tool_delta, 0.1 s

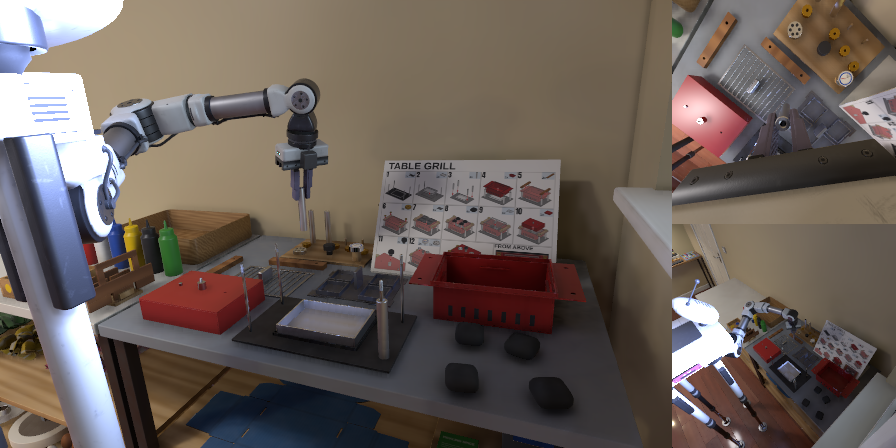R -95 199 967, -12 97 22, 87 0 49, 17. Base. Camera 423, -2 28 96, 100 6 0

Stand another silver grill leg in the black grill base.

R472460476505500480483 B500500500
